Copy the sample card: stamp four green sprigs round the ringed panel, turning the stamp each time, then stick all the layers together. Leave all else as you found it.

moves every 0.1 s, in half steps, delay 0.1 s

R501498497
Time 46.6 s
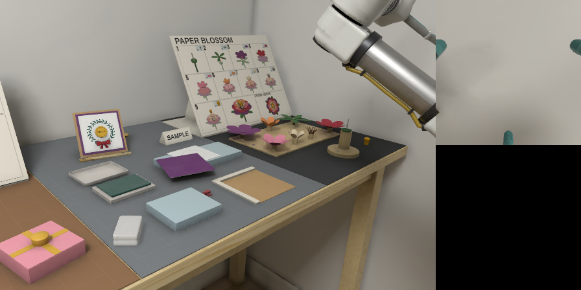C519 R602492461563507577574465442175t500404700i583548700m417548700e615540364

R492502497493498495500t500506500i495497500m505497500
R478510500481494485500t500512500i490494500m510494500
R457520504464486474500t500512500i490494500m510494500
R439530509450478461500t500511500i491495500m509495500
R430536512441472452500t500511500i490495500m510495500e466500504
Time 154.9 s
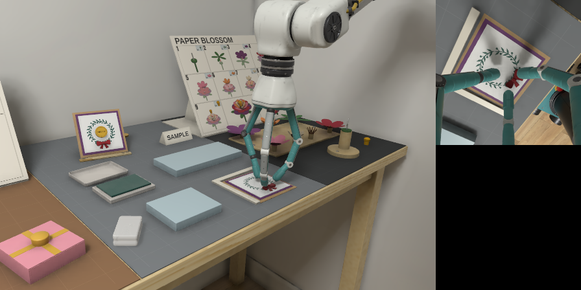C519 R528573420499600500570500428027t500481700i518510699m482510699e602461457

R507498492t500505500i496498500m504497500
R507498492t500505500i496498500m504498500
R507498492t500505500i496498500m504498500
R505498493t500505500i496498500m504498500
R505500493t500505500i496498500m504498500
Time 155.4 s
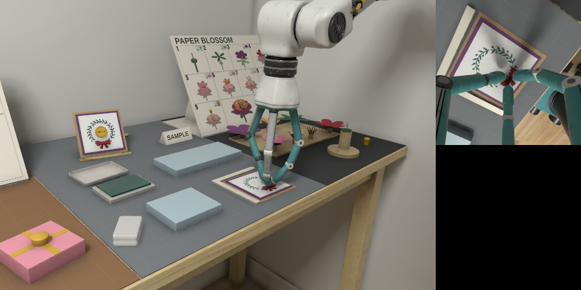C519 R529573419499600500570500428012t500489700i511507699m489506699e602461457

R503502494t500505500i496498500m504498500
R502506495t500505500i496497500m504498500
R500508496t500504500i496497500m504498500
R499510498i496497500m504497500
Rt500502499i498499499m501499499
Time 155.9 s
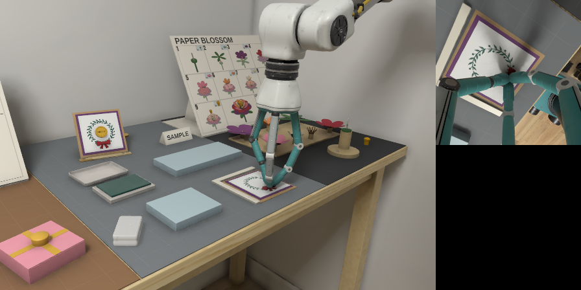C519 R529574418500600500570500428000t500495700i506504700m494504700e603462457

R501504497t500506498i493496497m507495497
Rt500509497i490494496m510494496
Rm510494496
Ri491494496
hold
R503498496t500505498i493495497m507495497
R503488496t500495499i502500498m498500498
R503472496t500483500i512506500m488506500
R499454498t500480500i516508500m484508500
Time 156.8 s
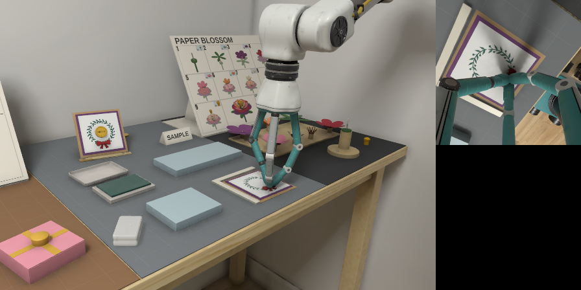C519 R530574418500600500570500428000t500495699i505504699m494504699e603462457

R498448496t500485501
R501452497
R501464497
R501478497m500501500
hold
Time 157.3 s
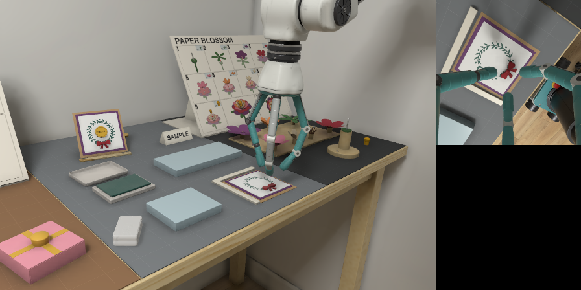C519 R529566418499600500570501428036t500476700i521512699m479512699e604458458

hold
hold
B501500500
B507502500
B519506500
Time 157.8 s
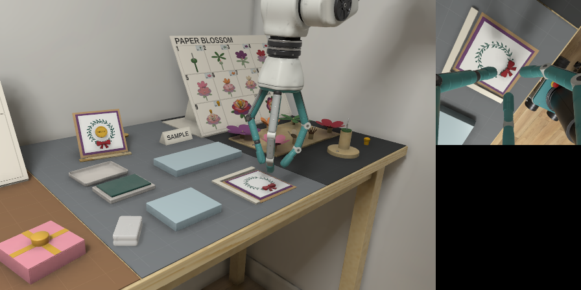C519 R529564418499600500570500428036t500476700i521512699m479512699e604457458

B534510500
B546513499
B554516499
B559517500
B560517500
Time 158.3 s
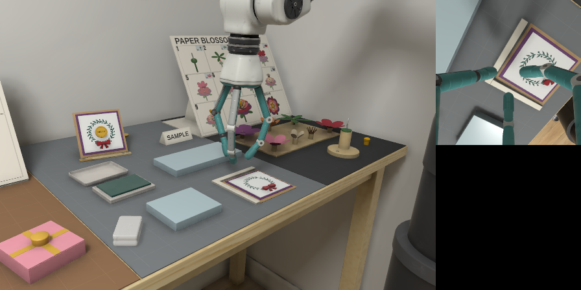C519 R509565429499600500570500428036t500476700i521512699m479512699e587457467

B557515500
B549513500
B539511500
B526507500
B512503500
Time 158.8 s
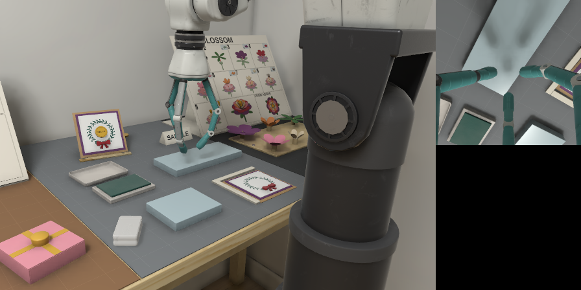C519 R485565441500600500569500428036t500476700i521512699m479512699e562457480

hold
hold
hold
hold
hold
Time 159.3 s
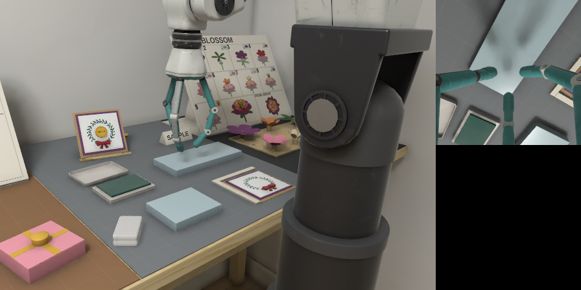C519 R485565442499600500570500428036t500476700i521512699m479512699e560457482

hold
hold
hold
hold
R501480497
R499462498500502500500
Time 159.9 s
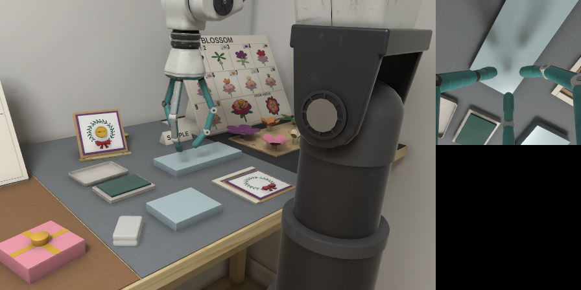C519 R484565442500600500570500428036t500476700i521512699m479512699e559457481

R490440507500514500500
R481432519500530500500
R465442536500552500500
R453460552500572500500
R442478562500586500500
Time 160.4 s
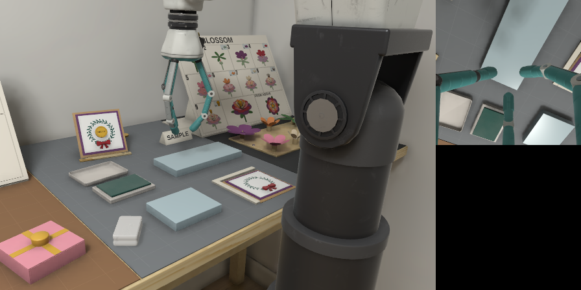C519 R482555445499600500559501419036t500476700i521512699m479512699e560453482

R439488568500592500500e474498498
R439494568500594500500e464500496
R439496568500594500500
R438498566500594500500
R437500569500594500500
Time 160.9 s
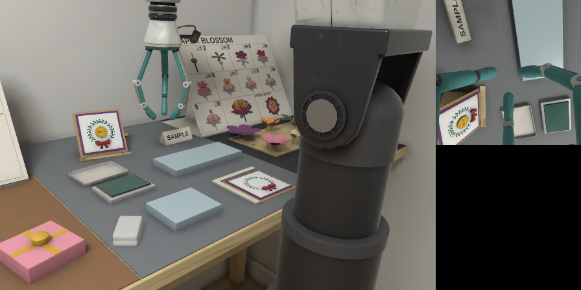C519 R470552458500600500500500400036t500476700i521512699m479512699e554452482

R439506568500594500500
R439508568500594500500
R439512568503594501500e448514487
R439514568503594501500e444516484
R439518568503594501500e441518481
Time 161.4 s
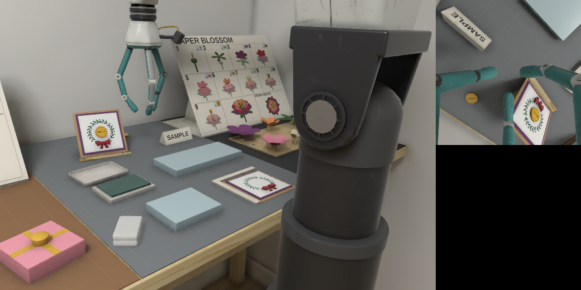C519 R457554473500600499437500422036t500476700i521512699m479512699e545455480

R439522568501594502500e439524478
R439524568501594502500e434528473
R439528565501592502500e430526469
R446544557503582501500
R456556545503566501500
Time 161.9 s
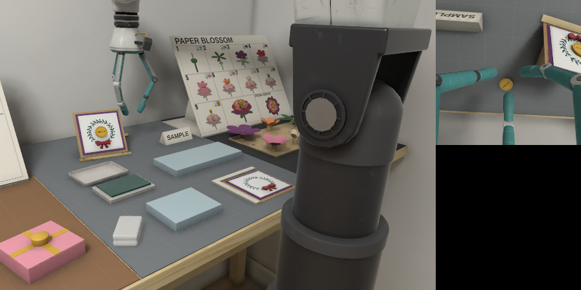C519 R444559488500600499402500478036t500476700i521512699m479512699e532460475

R473560530503542501500
R487554514501522502500
R496534505
hold
hold
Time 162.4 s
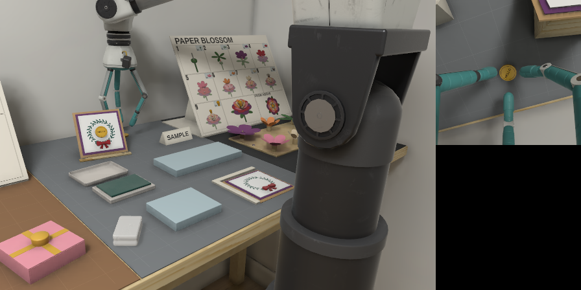C519 R438570494500600499400500509036t500476700i521512699m479512699e522467469

R501500497502500499500
hold
hold
hold
R502510495
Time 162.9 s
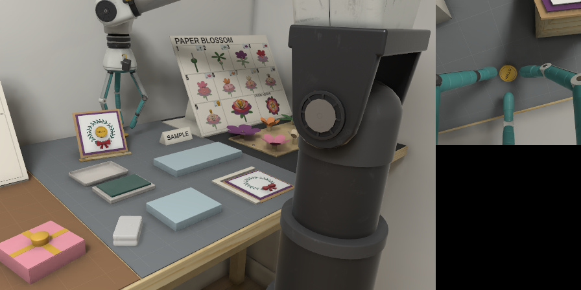C519 R438571495500600500400500509036t500476700i521512699m479512699e522467468

R502522495
R502530495
R501530497t500503500i498499500m502499500
R501520497t500505500i496498500m504498500
R501512497t500505500i496498500
